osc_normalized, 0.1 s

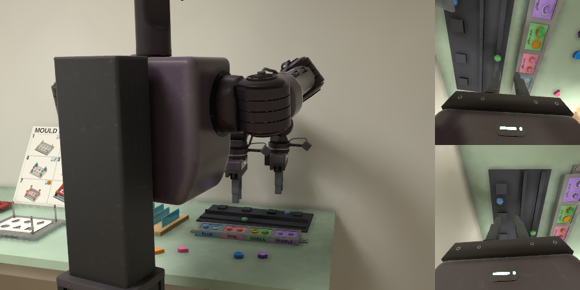R 629 -80 96, 0 0 -100, -98 -21 0, 29. L 491 8 96, 0 0 -100, -98 -21 0, 29. Base. Camera -723 -515 497, 89 43 -18, 43 -90 -1

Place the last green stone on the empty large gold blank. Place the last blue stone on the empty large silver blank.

[-0.006, -0.007, 0.003, 0.000, 0.000, 0.000, 0.47, -0.006, -0.006, 0.003, 0.000, 0.000, 0.000, 0.47, 0.022, 0.022, -0.014]
